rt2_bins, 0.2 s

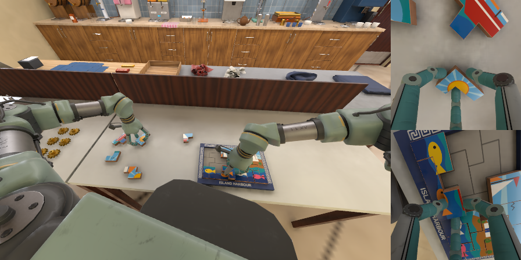R 392 -42 38, -2 11 -99, 86 -51 -7, 30, tips 0 -24 146, 20 11 146, -20 11 146. L 414 461 19, 0 0 -100, 53 85 0, 41, tips 0 29 145, 24 -14 145, -25 -14 145. Base. Head 19 48. Camera 100 28 588, 63 21 -75, 32 -95 0

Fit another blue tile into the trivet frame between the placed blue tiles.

0 128 127 128 128 128 128 227 128 128 128 128 128 128 128 128 128 128 128 128 128 128 128 173 128 128 128 128 128 128 129 128 128 128 128 128 128 128
